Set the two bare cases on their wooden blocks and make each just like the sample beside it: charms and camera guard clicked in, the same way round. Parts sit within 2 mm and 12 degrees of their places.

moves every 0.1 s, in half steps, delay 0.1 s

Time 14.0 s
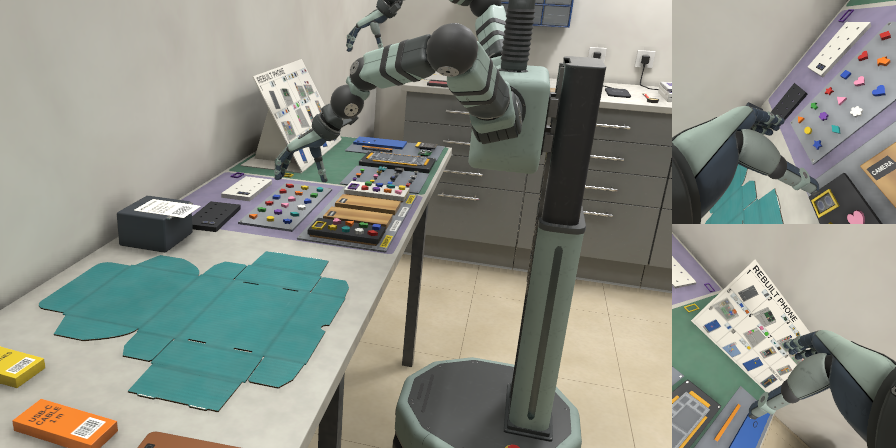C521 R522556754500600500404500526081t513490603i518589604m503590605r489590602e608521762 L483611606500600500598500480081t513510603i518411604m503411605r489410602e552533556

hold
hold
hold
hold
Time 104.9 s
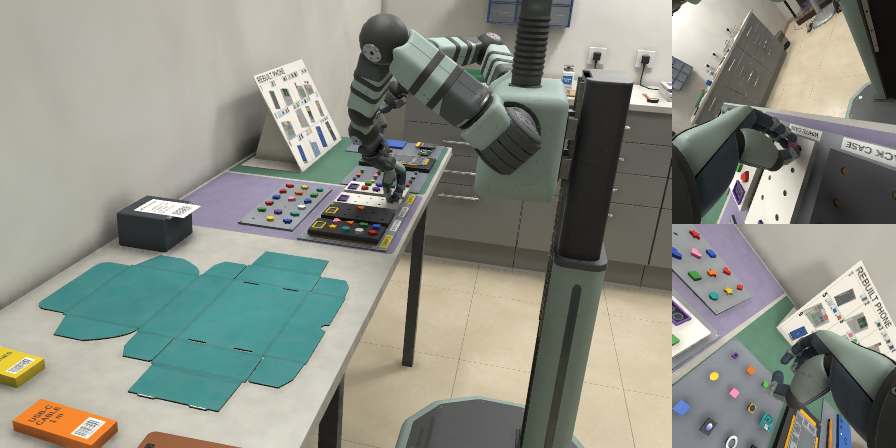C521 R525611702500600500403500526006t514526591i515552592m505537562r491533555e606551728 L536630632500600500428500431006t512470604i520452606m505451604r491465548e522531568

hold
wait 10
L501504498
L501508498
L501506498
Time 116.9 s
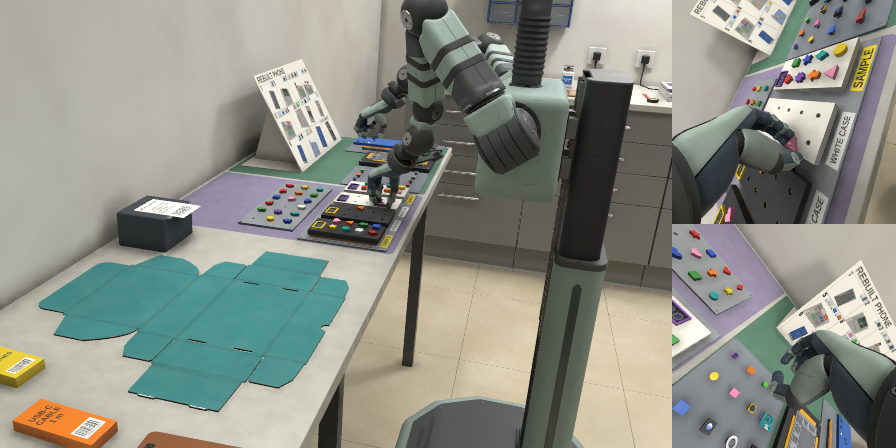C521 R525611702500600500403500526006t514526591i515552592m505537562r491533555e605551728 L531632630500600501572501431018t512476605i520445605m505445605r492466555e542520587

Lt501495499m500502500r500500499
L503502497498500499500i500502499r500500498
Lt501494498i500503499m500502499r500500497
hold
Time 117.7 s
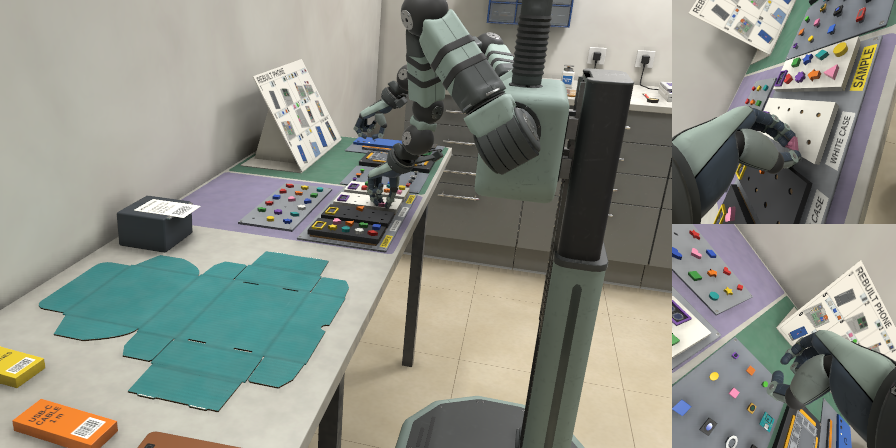C521 R525611702500600500403500526006t514526591i515552592m505537562r491533555e605551728 L531632630500600500572500431014t512474604i520447605m505448605r492466552e542520587

hold
L501492498
L499480498502500499500
L486470494507498496500
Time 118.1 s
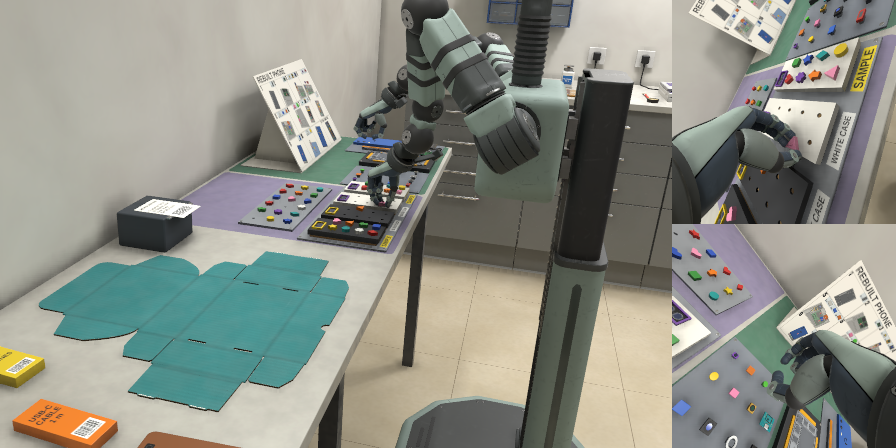C521 R525611702500600500403500526006t514526591i515552592m505537562r491533555e606551728 L531631630500600500572500431014t512474604i520447605m505448605r492466552e542519587

L468468488514494492500
L448478485523492487500
L433492483529490484500
L426500481531488483500
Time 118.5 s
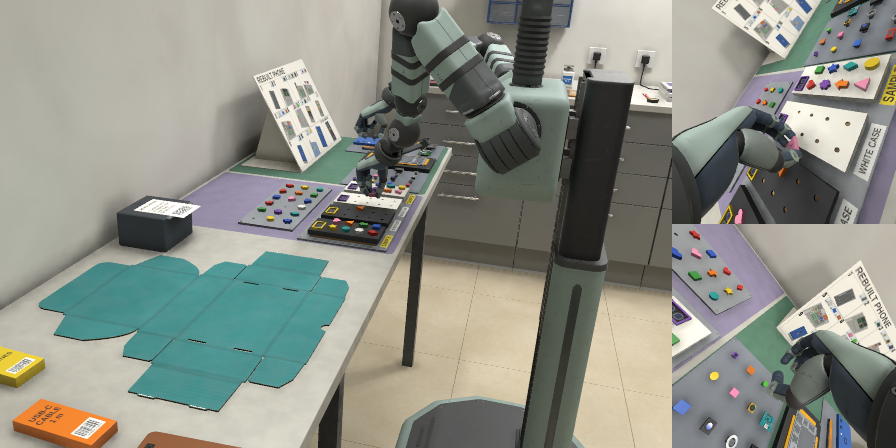C521 R525611702500600500403500526006t514526591i515552592m505537562r491533555e605551728 L522626628508599513575503434014t513474604i520447605m505448605r492466552e535518572

L428500481531488483500
L431500482531488483500
L431500482533488483500t499496499i499503499r500499499
L431500482533488483500
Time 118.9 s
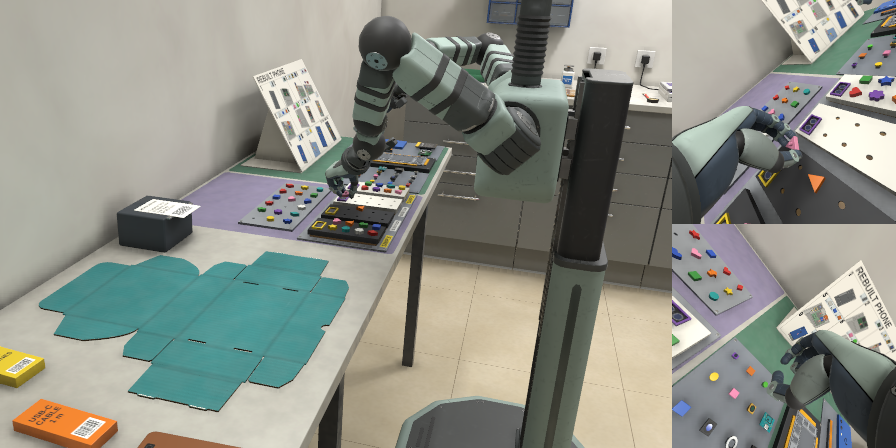C521 R525611702500600500403500526006t514526591i515552592m505537562r491533555e606551728 L504626625520590540583507444014t512474604i520447605m505448605r492466551e520535542

L430502480531490483500
L428502481531490483500
L429502483531488483500t501497499i500501500
L431502484531488483500
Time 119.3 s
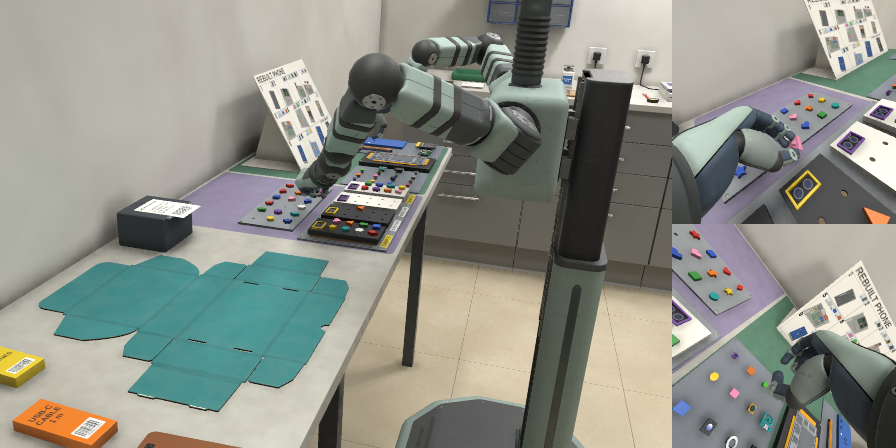C521 R525611702500600500403500526006t514526591i515552592m505537562r491533555e606551728 L490626622526577559587507452009t512471604i520449605m505449604r492465551e517545532

L431500484531488483500
L433500483531488483500t501500500
L433502483531488483500
L431504482533488483500
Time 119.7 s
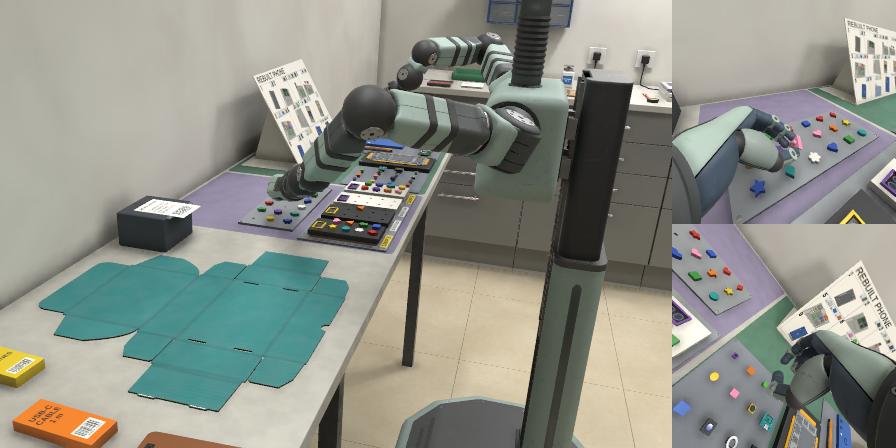C521 R525611702500600500403500526006t514526591i515552592m505537562r491533555e606551728 L475626619529557577592505461008t512470603i520449605m505449604r492465551e515557527

L431504484531488483500
L434506485531488483500
L438512486529488486500t500499500
L462526490518492491500
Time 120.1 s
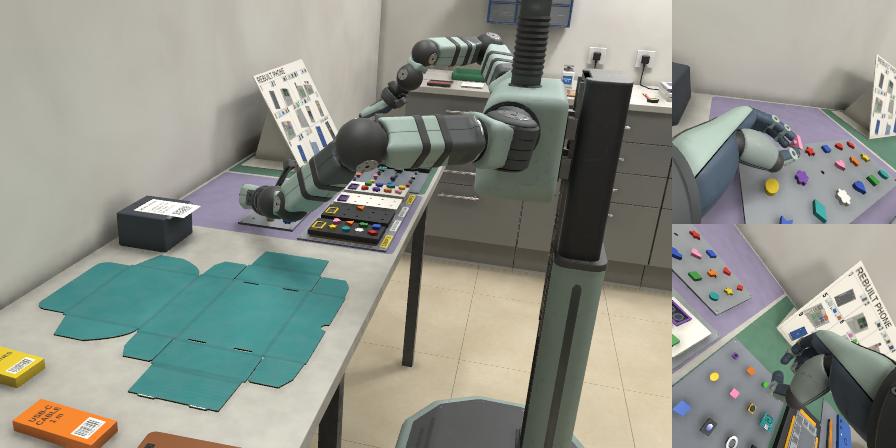C521 R525611702500600500403500526006t514526591i515552592m505537562r491533555e606551728 L459627617528534590595501470009t513470603i520449605m505449604r492465551e512571527

L484534494509496495500
L498522499i500502500
hold
hold
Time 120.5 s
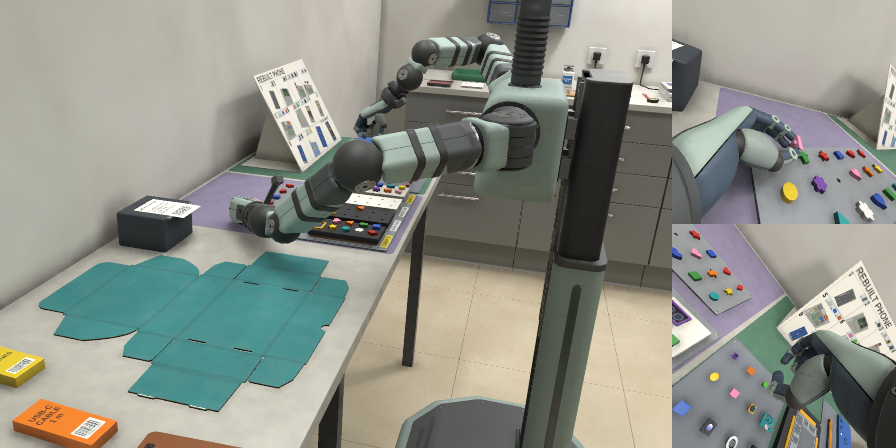C521 R525611702500600500403500526006t514526591i515552592m505537562r491533555e606551728 L456632616526527593596500473008t512470604i520449605m505449604r492465551e512581530

hold
hold
Rt500499501i499501502
Rt500494507i498509508 Lm500501500
Rt500481513i497522513
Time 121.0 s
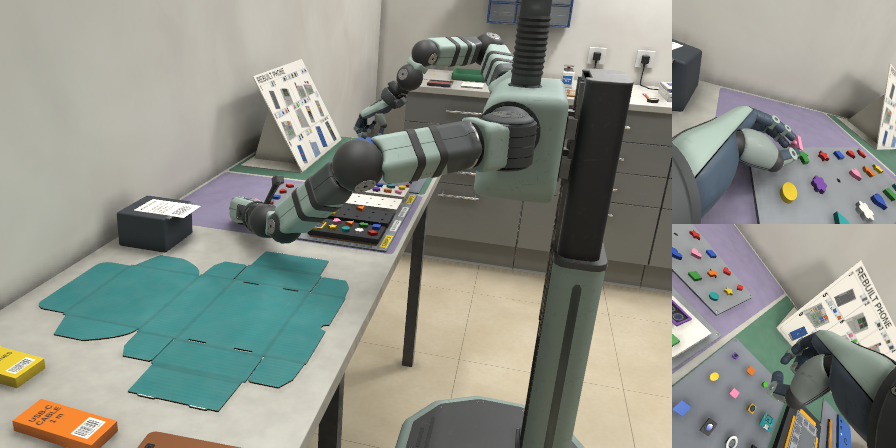C521 R525611702500600500403500526007t514526591i514553593m505537562r491533555e606551728 L456632616526527593596500473008t512470604i520450605m505449604r492465551e512581530

Rt501473513i498531510
Rt499470506i500526504 Lt500498500
Rt498480500i501515499
hold
